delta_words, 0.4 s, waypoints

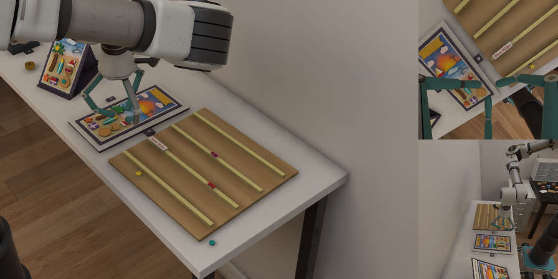R -199 866 1080, 0 100 0, -44 0 -90, 33, tips 0 -22 168, 21 12 168, -20 12 168. Base. Camera 925, 0 65 76, 100 0 0

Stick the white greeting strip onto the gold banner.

R right 24 down 1 near 13 cw 7 close 13t500506498i492495498m508495498 B500500500
